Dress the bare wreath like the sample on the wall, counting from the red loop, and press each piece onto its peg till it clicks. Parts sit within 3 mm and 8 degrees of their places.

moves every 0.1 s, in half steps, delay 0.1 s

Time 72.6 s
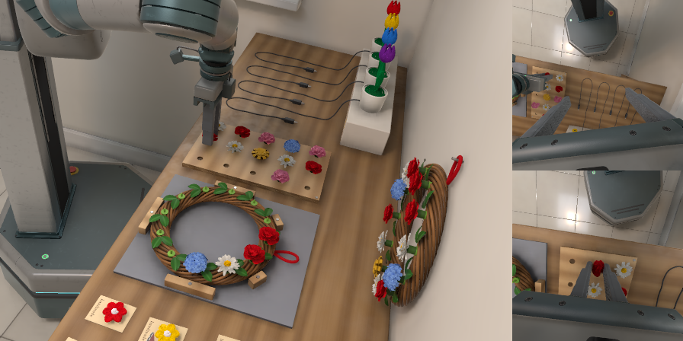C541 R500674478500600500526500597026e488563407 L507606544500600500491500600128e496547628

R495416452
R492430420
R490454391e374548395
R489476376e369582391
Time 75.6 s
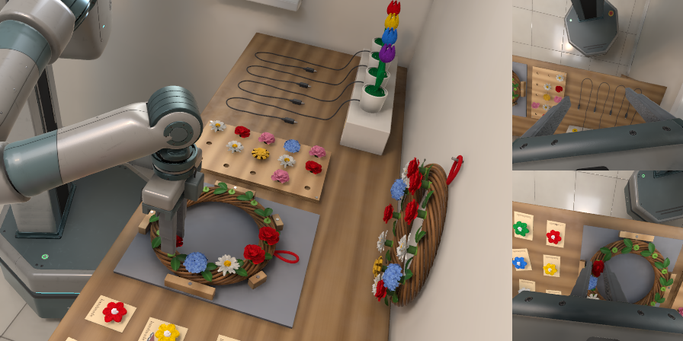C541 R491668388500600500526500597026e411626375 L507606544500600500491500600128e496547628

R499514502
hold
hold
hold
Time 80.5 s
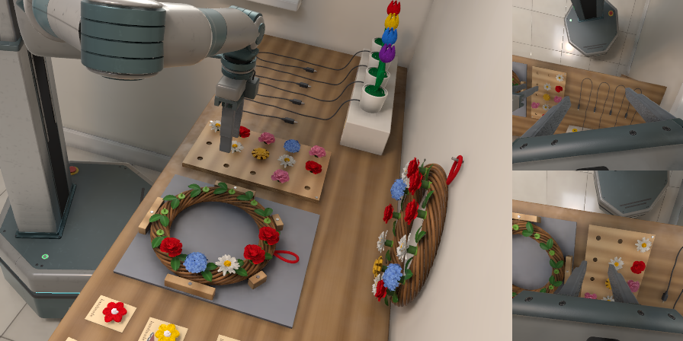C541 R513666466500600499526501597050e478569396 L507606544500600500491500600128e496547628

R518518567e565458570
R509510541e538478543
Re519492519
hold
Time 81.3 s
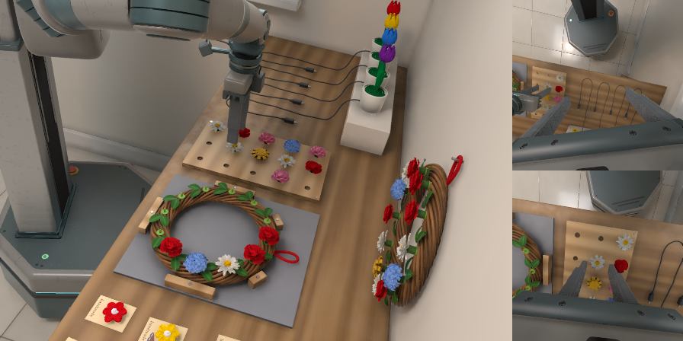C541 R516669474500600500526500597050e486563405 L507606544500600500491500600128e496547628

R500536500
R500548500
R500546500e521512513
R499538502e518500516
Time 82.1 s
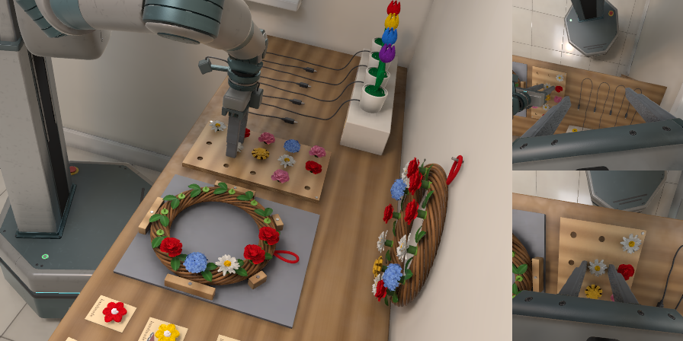C541 R516679474500600500526500597050e490565408 L507606544500600500491500600128e496547628

R499498502500500500474
hold
hold
hold
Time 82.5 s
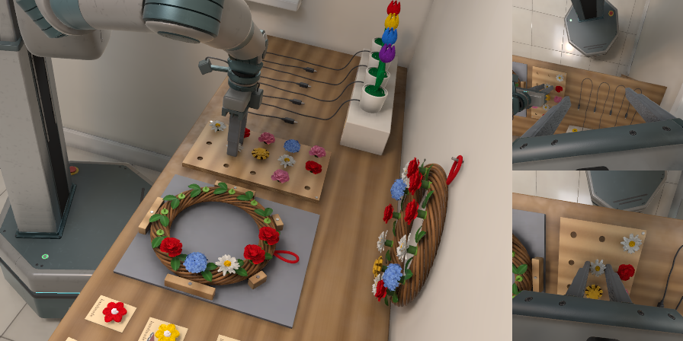C541 R516679474500600500526500597033e490564408 L507606544500600500491500600128e496547628

R499496502
R499482502
R497464500
R494436495
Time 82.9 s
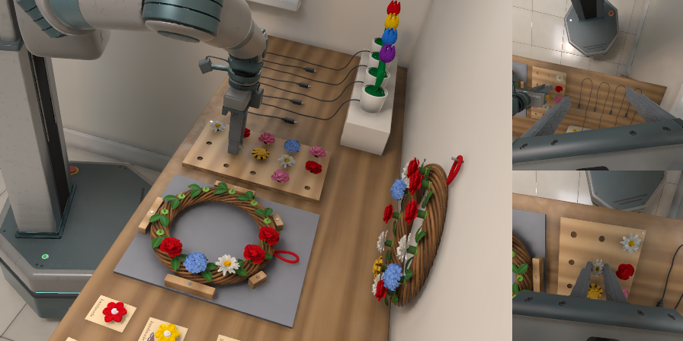C541 R516678474500600500526500597026e490564408 L507606544500600500491500600128e496547628

R490416483
R480416456
R468428425
R458454398
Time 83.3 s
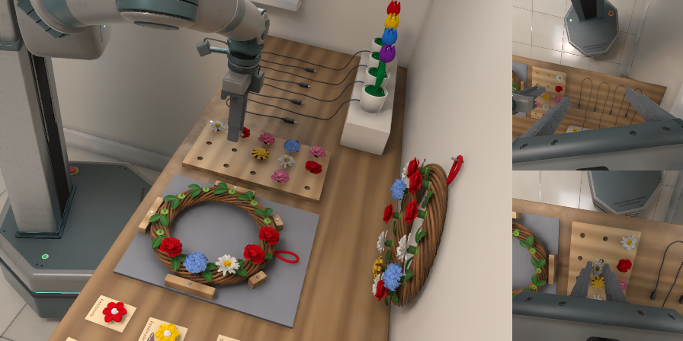C541 R514666470500600500526500597026e482559404 L507606545500600500491500600128e496547628

R455476383
R452492376e371592395
R451498375
R452500376
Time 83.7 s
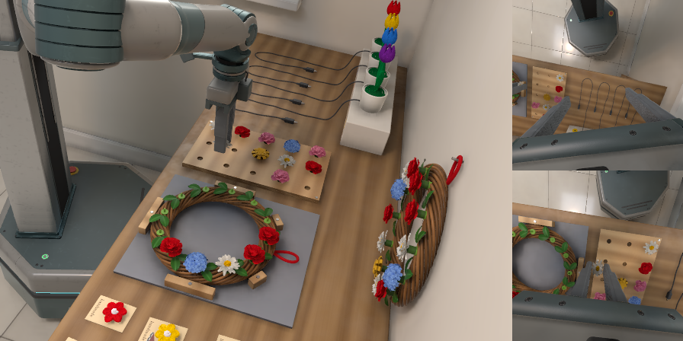C541 R508661451500600501526499597026e461567387 L507606544500600500491500600128e496547628

R451500380
R455500385
R456500388e403704473
R457502386e419692495
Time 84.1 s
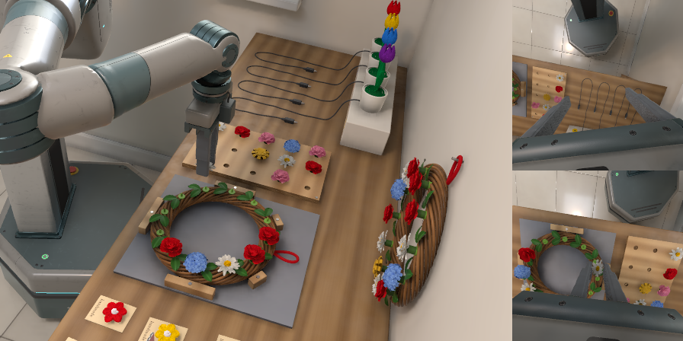C541 R500661431501600501526499597026e439595374 L507606544500600500491500600128e496547628

R451502380e416650506
R448502378e416604510
R449500381e417560509
R455498395e425530504
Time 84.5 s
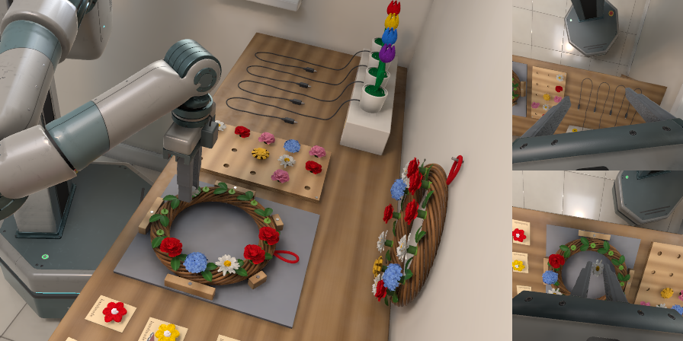C541 R493662410501600502525498597026e422626374 L507606544500600500491500600128e496547628

R464498417e442508502
R477496443e461494499
R488498469
hold
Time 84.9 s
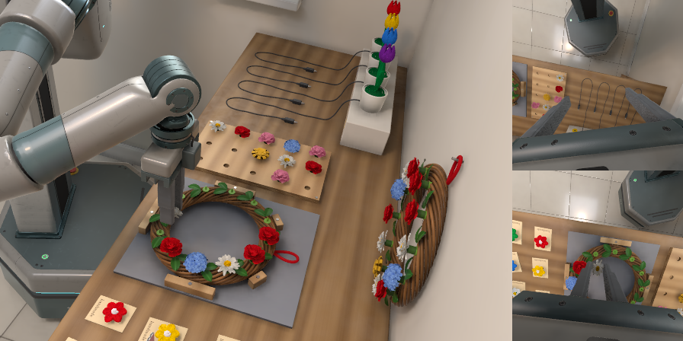C541 R488662399500600501526499597026e415628375 L507606544500600500491500600128e496547628

hold
hold
R497496500
R494500501
R481516506e479502502
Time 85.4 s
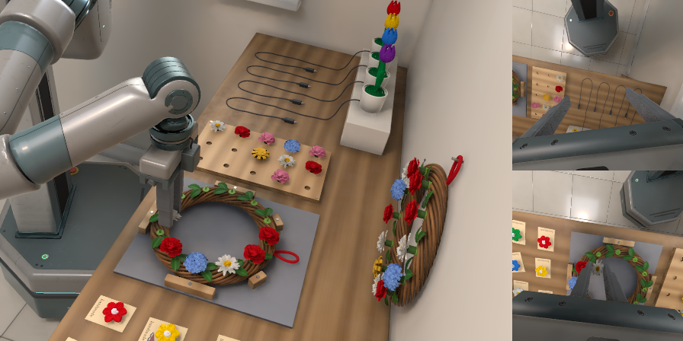C541 R488662398500600500526500597026e414627375 L507606544500600500491500600128e496547628

R467534511e459508505
R469538509e461510506
R478536506e474508505
R490528503
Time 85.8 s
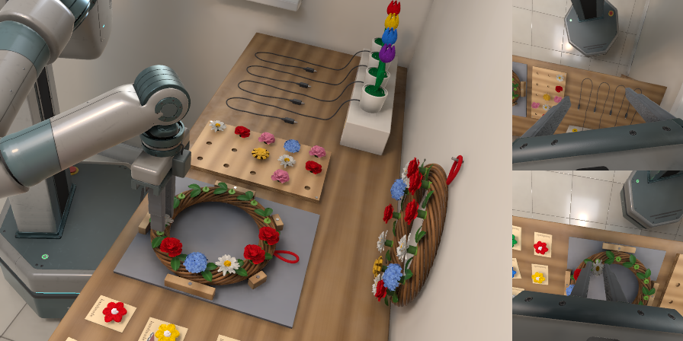C541 R484667399500600500526500597026e409628375 L507606544500600500491500600128e496547628

R496522502
R499514502
hold
hold
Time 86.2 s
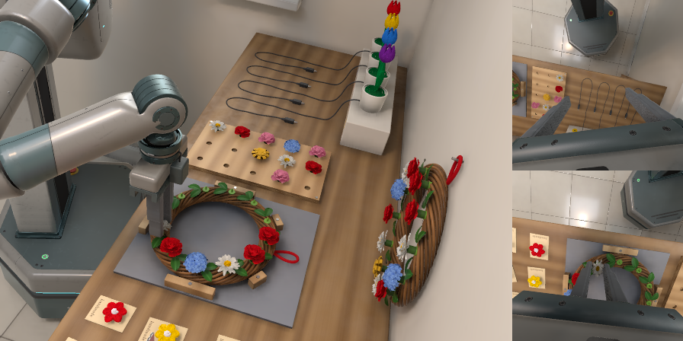C541 R484670400500600500526500597026e407629376 L507606544500600500491500600128e496547628

hold
hold
R499502502500500500523
hold
hold
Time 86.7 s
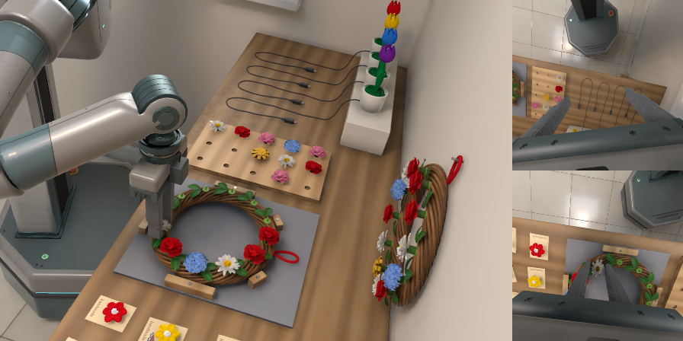C541 R484671400500600500526500597048e407629376 L507606544500600500491500600128e496547628

hold
R498486503
R496468502
R497460500
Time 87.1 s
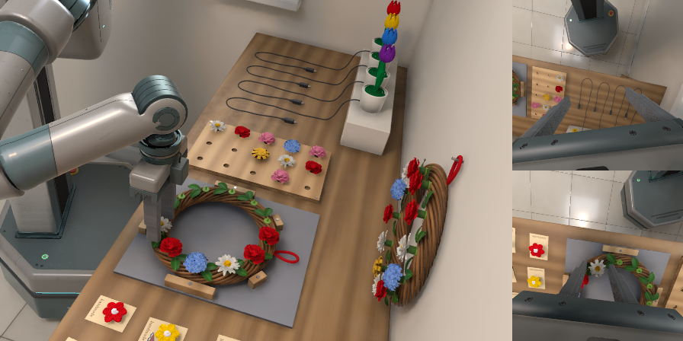C541 R484669400500600500526500597049e407629376 L507606544500600500491500600128e496547628

R499464502
R499476502
hold
hold
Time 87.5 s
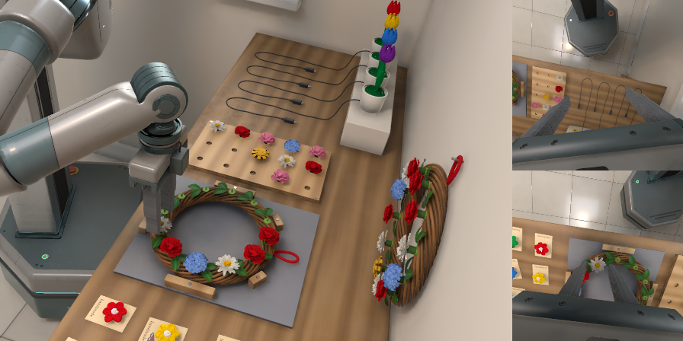C541 R484665400500600500526500597049e408628375 L507606544500600500491500600128e496547628

hold
R499496502500500500464
hold
hold
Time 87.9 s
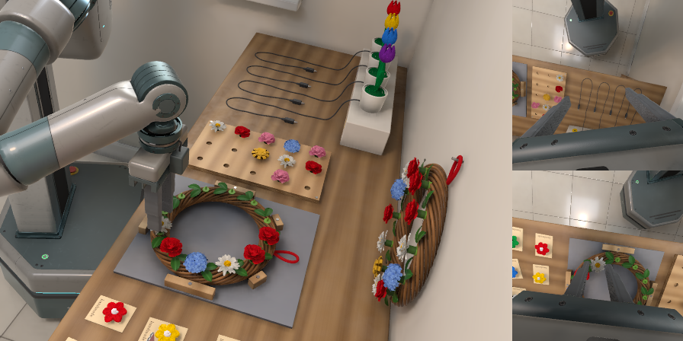C541 R484665400500600500526500597023e409628375 L507606544500600500491500600128e496547628

hold
R497504500
R497516500
R496526502
R498530503
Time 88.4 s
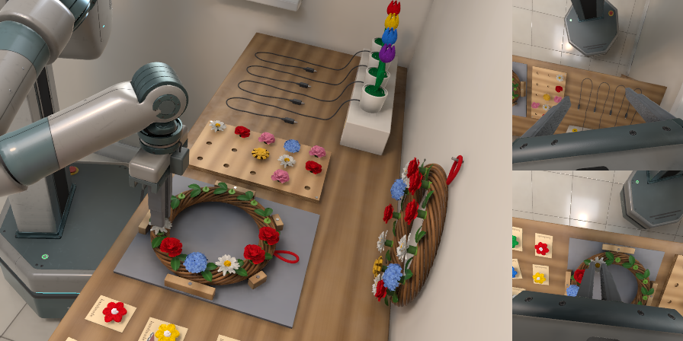C541 R484666399500600500526500597013e408628375 L507606544500600500491500600128e496547628

R498526503
hold
hold
hold
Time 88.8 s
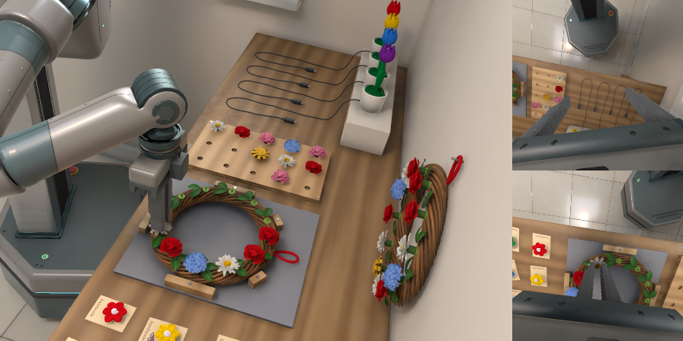C541 R484668400500600499526501597014e408629376 L506606545500600500491500600128e496547628

R499494504502506501500
R505472514502514501536
R527464544503518500500
R549464578501520498500
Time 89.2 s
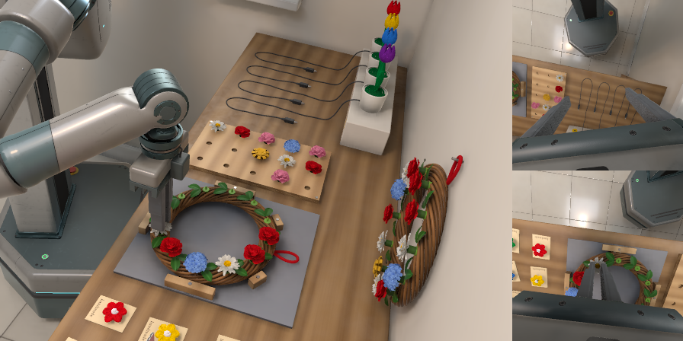C541 R484667400500600500528501596021e409628375 L507606544500600500491500600128e496548628

R565478604500520500500
R573490618500520500500
R577496621500520500500
R579498622501520498500
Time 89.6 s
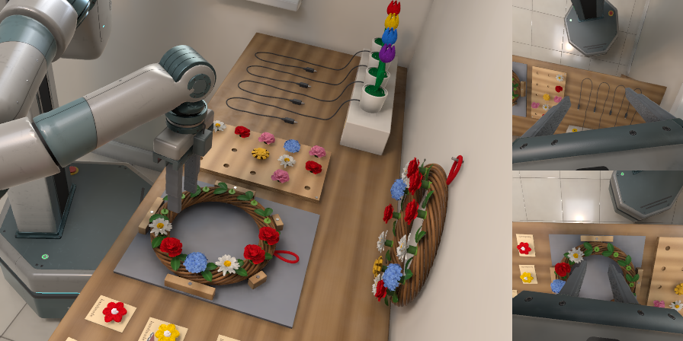C541 R494663414500600499539501592050e423616373 L507606545500600500491500600128e496547628

R578500624501520498500
R577500626502520497500
R577500626504520498500
R579500625504520498500
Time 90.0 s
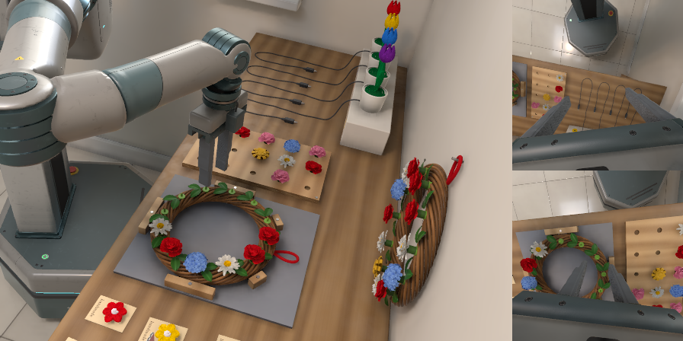C541 R508663436500600499551501586050e452587378 L507606544500600500491500600128e496547628

R579504625503520500500e649388592
R581508623501520498500e643398602
R575514617501520498500e632408611
R568520607501520498500e615432607
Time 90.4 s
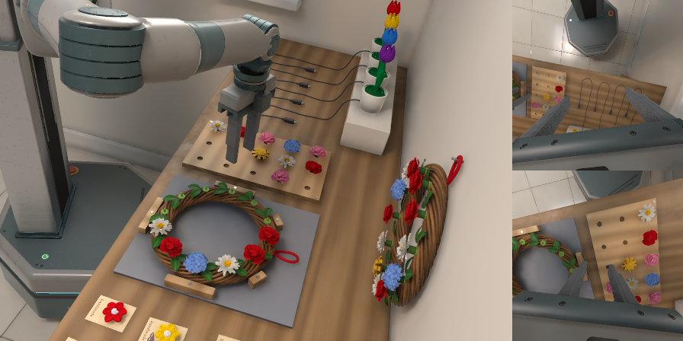C541 R521665456499600499560501580050e476570394 L507606544500600500491500600128e496547628

R553522586501520498500e589458588
R540520564502520497500
R522512538502514497500
R510506520
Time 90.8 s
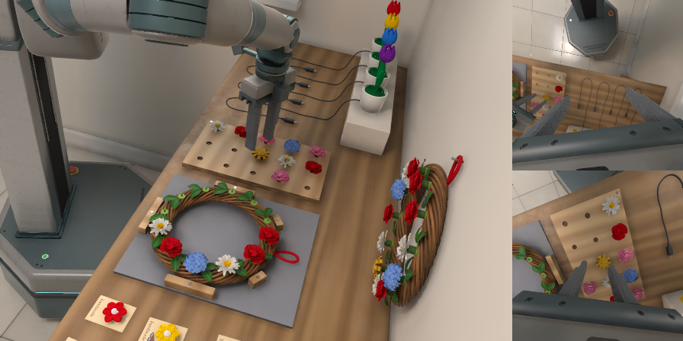C541 R530668468499600499568501573050e487564405 L507606545500600500491500600128e496547628

hold
hold
R499498502500500500500
hold
R500506500
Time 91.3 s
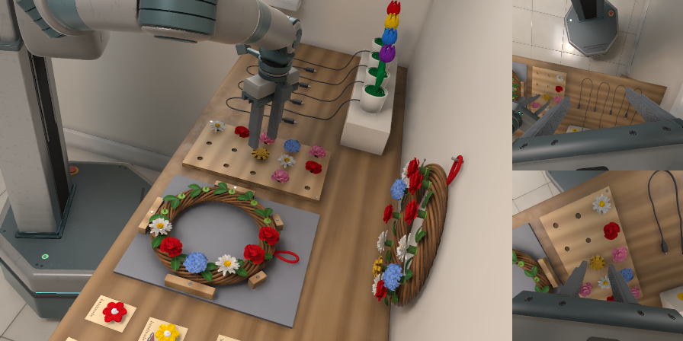C541 R531669470500600500571500571050e488564407 L507606544500600500491500600128e496547628

R500524497
R500540497
R498546499
R499542502
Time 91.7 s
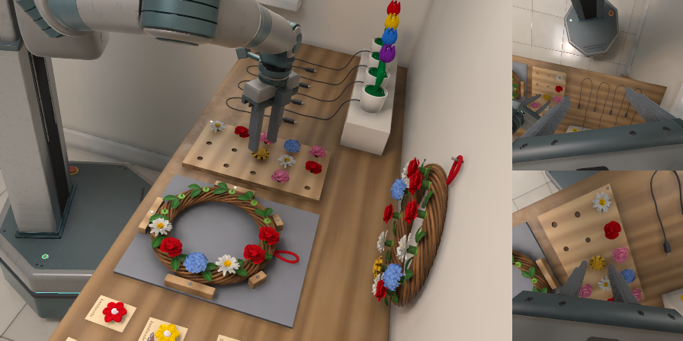C541 R531672470500600500571500571050e490566407 L507606544500600500491500600128e496547628

R499532502e516510509
R499520502e513502512
Re508498509
hold
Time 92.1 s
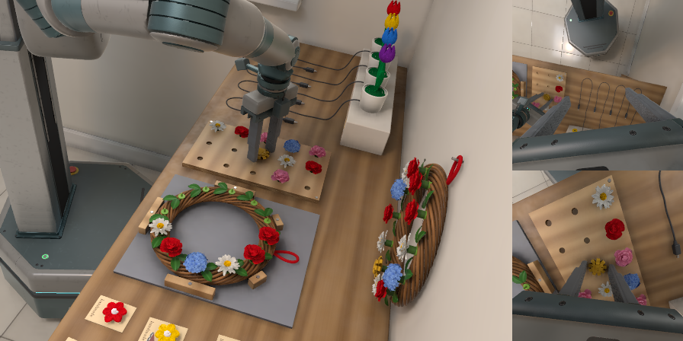C541 R532678470500600500571500571050e492568408 L507606544500600500491500600128e496547628

hold
R497498500500500500474
hold
hold
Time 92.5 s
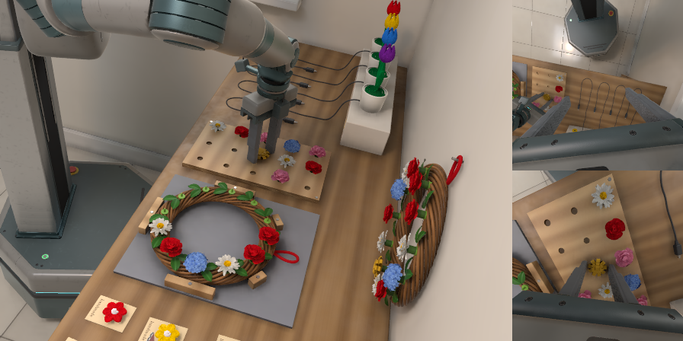C541 R531679470500600500571500571040e492567409 L507606544500600500491500600128e496547628

hold
R499488502
R499472502500502500500
R496446499
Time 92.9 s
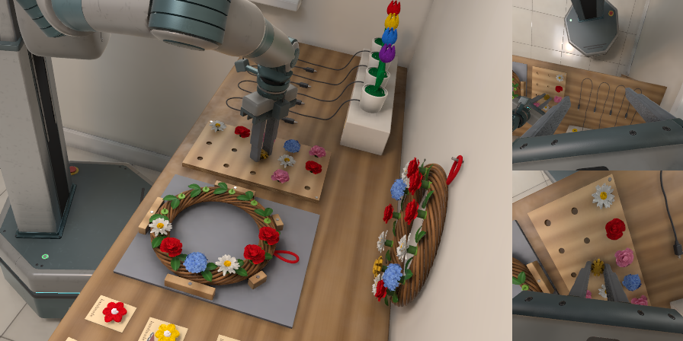C541 R531679470500600500571500571028e492567409 L507606544500600500491500600128e496547628

R490420490500504500500
R474412471
R452422440
R432444413500502500500
